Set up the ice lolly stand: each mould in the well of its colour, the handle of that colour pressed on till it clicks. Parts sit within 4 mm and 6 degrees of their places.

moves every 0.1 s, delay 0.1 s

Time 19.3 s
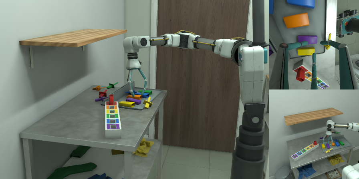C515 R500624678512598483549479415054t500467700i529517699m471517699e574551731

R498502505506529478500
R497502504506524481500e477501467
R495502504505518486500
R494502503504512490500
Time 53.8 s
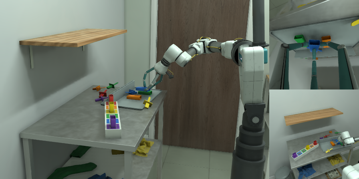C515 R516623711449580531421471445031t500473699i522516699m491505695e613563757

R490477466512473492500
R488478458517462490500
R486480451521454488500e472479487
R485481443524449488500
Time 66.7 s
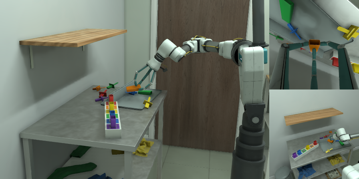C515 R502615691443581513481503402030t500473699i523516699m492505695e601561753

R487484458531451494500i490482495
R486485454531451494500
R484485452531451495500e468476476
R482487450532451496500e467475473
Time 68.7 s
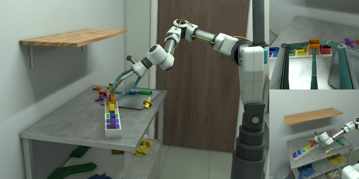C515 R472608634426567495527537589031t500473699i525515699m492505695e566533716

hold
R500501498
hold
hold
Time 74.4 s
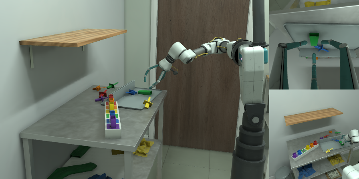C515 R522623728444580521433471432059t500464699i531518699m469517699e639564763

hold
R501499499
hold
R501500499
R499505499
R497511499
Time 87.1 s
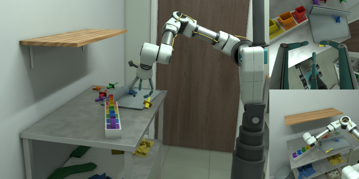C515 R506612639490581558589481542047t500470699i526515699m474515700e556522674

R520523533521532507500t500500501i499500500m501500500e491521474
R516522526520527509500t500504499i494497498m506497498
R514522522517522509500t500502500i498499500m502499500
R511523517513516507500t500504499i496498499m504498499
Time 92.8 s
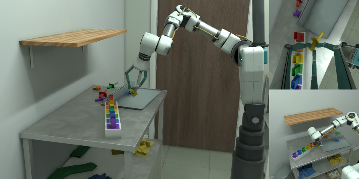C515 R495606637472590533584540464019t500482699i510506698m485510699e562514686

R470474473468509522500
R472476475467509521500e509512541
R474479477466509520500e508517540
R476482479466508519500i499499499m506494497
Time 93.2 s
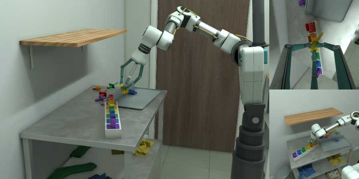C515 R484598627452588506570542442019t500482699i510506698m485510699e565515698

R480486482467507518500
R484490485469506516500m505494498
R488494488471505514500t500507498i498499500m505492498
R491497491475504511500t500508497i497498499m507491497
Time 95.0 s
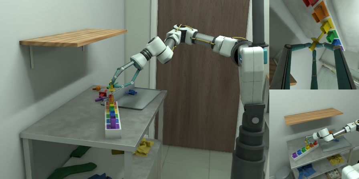C515 R472594617428561467552517417019t500482699i510506697m485510699e567540721

R500522500503497503500
R500525499
R500526499e498517501
R501525499e499517502
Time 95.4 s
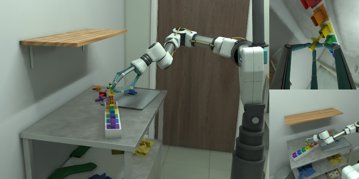C515 R472601617427559466555521419019t500482699i510506697m485510699e567545722

R501522499
R501518499m505495498
R501514499
R501511499
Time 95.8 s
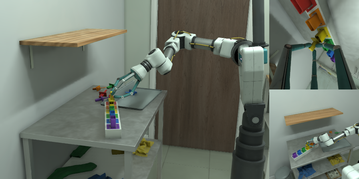C515 R472608617427559466555522419019t500482699i510506697m485510699e566550722

R501509499
R501509499
R501510499
R501511499
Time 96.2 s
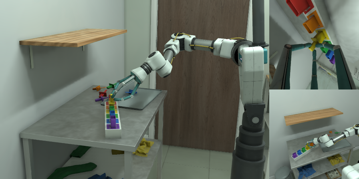C515 R472611617427559466555522419019t500482699i510506697m485510699e566553722

R501512499t500506498i498499499m507494497
R501513499t500507498i497498499m509493497
R502514499t500508498i496497498m511492496
R503515500t500508498i495497499m513491496
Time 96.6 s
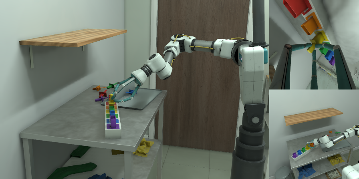C515 R472614617426559466555522419016t500483698i506504696m484510699e566555722

R503515500t500510497i498498499m515491494
R503516500t500511497i501500501m517490494
R502517500i504501502
R502516500i507503504m518489494
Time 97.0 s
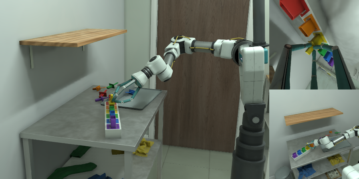C515 R473616617426558466555522419011t500483698i499501693m484510699e566558722

Rt500512497i502499501m512490495
hold
hold
R501505500t500509498i502500501m508493497
R501498500t500503499i501500500m503498499
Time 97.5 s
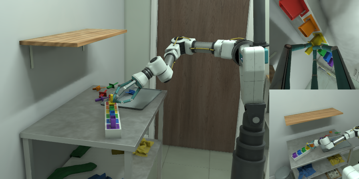C515 R473616617425557466554523419009t500483698i498500693m490509698e566559722

R501496500t500499500m499500500
R501495500t500498500i501501500m499500500
R501495499t500497500i502501500m498501500
R501494499t500497500i503502500m497501500
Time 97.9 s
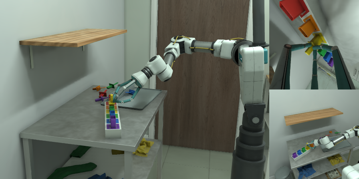C515 R473616618427559466555522419010t500482698i499501692m489510698e566557722

R501494499t500496500i508504502m495502500
R502492499t500498501i514507505m494501501
R506487501i514507505m495501501
R510480505t500499501i512506504m496500501e507483508
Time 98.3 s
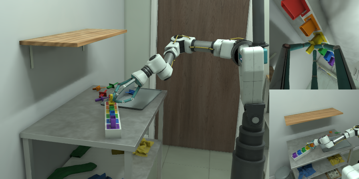C515 R473614618427559466555522419021t500478698i507505695m484511698e566556722

R514472513502499500500i508504503
R514468523505497500500
R503472539514491499500m499500500
R489480554523485499500
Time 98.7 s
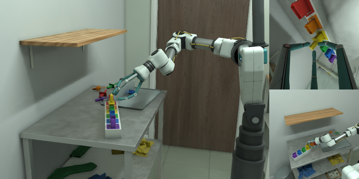C515 R476607621427560467555523420033t500477699i520512700m481511699e569549726

R476490564528481499500
R469498569528480500500
R464505571527481500500
R462509571525482501500e507479498
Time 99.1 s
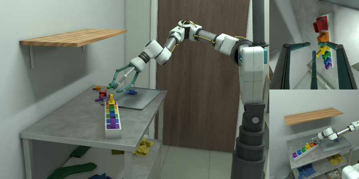C515 R473604637432567470566539436034t500477699i520512700m480511699e577533730

R462513570524483501500e500498499
R462516569524483501500e496509500
R463520568524483501500e492513498
R465522565524482502500e489522498
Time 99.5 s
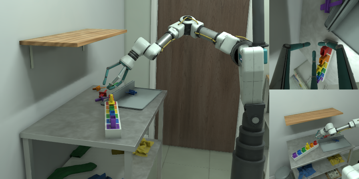C515 R459608662437574477577554465034t500477699i520512700m480511699e578529729

R468524559524483502500e487524496
R471525553523484502500e487523494
R476526544521486502500e486519491
R480525534518488501500
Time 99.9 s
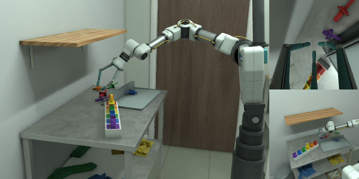C515 R449616682440578484580560494034t500477699i520512700m480511699e575535728

R486523523513492501500
R490520514508495501500
R495514506
R498507502
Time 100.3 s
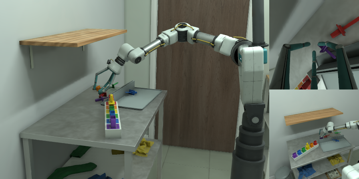C515 R443624692440580490579560512034t500477699i520512700m480511699e571539726

hold
hold
hold
R500506499
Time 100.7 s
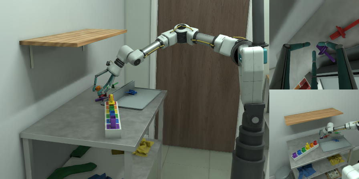C515 R442626693440579491578561514034t500477699i520512700m480511699e571541725

R498513500
R497518499
R497519499
R497517498
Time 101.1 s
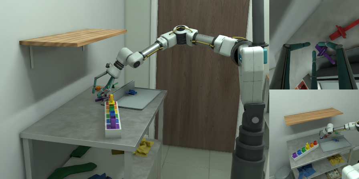C515 R441630693440580491578561514034t500477699i520512700m480511699e570543725

R498514498
R498511498
R499508498
R500505499
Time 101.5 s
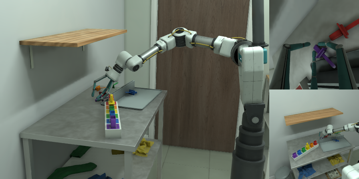C515 R440635693440580491578561514034t500477699i520512700m480511699e568546724

hold
R501500499
Rt500502500i497498500m502499500
Rt500508500i492495500m507496500
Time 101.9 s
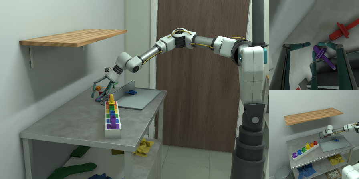C515 R440636693440579491578561514033t500477699i520512700m480511699e568547723

Rt500512500i490494500m510494500
Rt500501500i497498499m502499500
Rt500501498i493497496m506498497
Rt500504497i487494494m512495495
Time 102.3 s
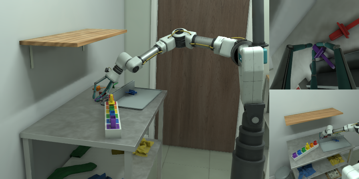C515 R440636693440579491578561514021t500484699i515507700m483508700e568547723

Rt500509496i485493494m515493494
Rt500506498
hold
Rt500501500
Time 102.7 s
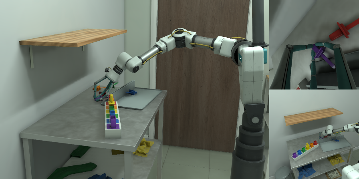C515 R440636693440579491578561514014t500491696i514503698m484505698e568547723

hold
R502494499
R503489499m514497495e501495500
R505482499e503490502
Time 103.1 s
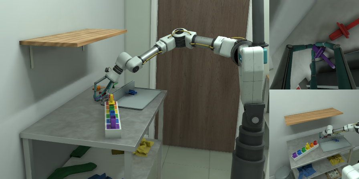C515 R440636693440579491578561514014t500490696i514503698m484505698e568547723

R506477500e505487503
R507476499m514497496
R506476499i485498495
R505483499
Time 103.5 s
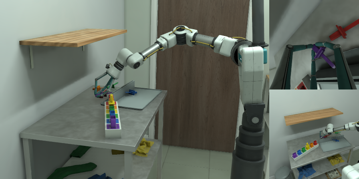C515 R441629693440579491578561514014t500490696i514503698m484505698e569543725

hold
hold
hold
hold
hold
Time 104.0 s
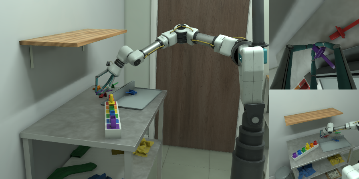C515 R442626693440579491578561514014t500490696i514503698m484505698e571541725

hold
R501498498
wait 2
R505489496500502500500
R508481494500504500500
R513474489500511501500e506492505
R518473484501519501500e504492502
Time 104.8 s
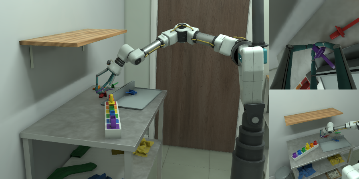C515 R443623692440579492579561511014t500490696i514503698m484505698e571539726

R526473476499529500500
R533473468497538500500
R542474458495545499500m515498496
R550479450492549498500i485499496e482477466
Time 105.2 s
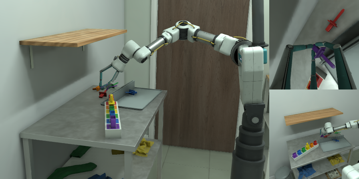C515 R451616687440580509579560486014t500490696i514503698m484505698e572536725

R556486443491550496500
R560494439492550495500m515496495
R561504434494548495500i484498495
R559512432497547495500
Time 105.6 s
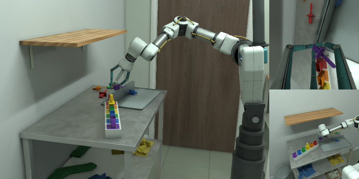C515 R469612671454584530562554443014t500491696i514504698m484506698e567529714

R557520430502546497500e467504419
R553525431507544498500e468512409
R546529436513540501500e472520402
R538531443517535503500e478529400
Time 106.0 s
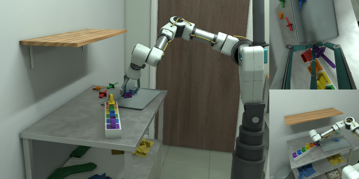C515 R487618651476584549530554421014t500491696i514504698m484506698e557529691

R529531453519528505500e485536408
R524531461519522506500
R517530473514514505500
R510528483i488499497m511497497
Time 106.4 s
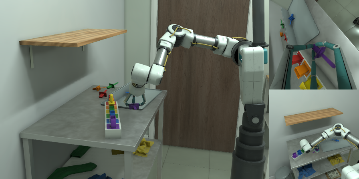C515 R497627639490573568506568427014t500491696i514504698m484506698e551538662

R505522492504503502500i496500499m504499499
R503516497t500499500i501500500m499500500
Rt500498500i501501500m499501500
R501504500t500497500i501501500m499501500
